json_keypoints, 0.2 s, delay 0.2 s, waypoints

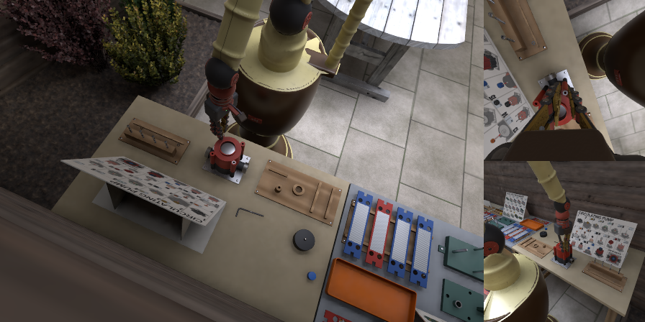R 386 -70 952, 0 0 -100, -94 33 0, 16. Base. Camera 827 124 1756, -41 -9 -91, -39 92 8
{"arm": {"points": [385.2, -70.6, 1072.2, 402.6, -76.1, 952.2, 368.4, -64.0, 952.2]}, "base": [0.0, 0.0, 0.000]}

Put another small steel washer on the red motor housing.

{"arm": {"points": [395.6, -96.4, 1089.8, 430.9, -94.9, 969.9, 360.8, -98.5, 969.8]}, "base": [0.6, 0.1, 0.000]}
